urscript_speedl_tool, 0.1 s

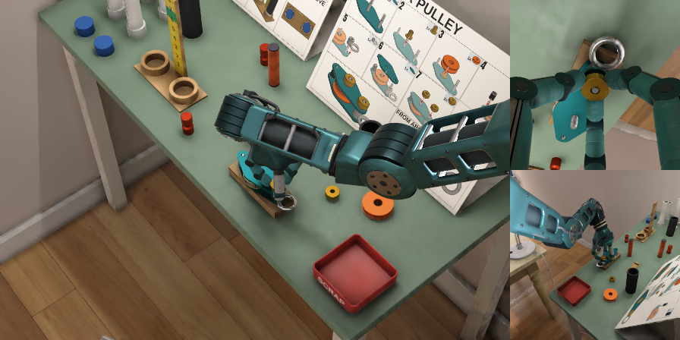R 3 1251 915, 0 100 0, -83 0 -56, 22, tips 0 -19 152, 17 10 152, -16 9 151. Base. Camera 1316, -2 80 60, 100 3 0

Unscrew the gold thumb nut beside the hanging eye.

speedl(in_tool([0.000, 0.001, -0.005, 0.00, -0.03, -1.80]), a=5)
rq_move(243)
set_thumb([0.000, 0.016, -0.010])
set_index([-0.015, -0.005, -0.006])
set_middle([0.015, -0.005, -0.010])
set_base([0.000, 0.000, 0.00])
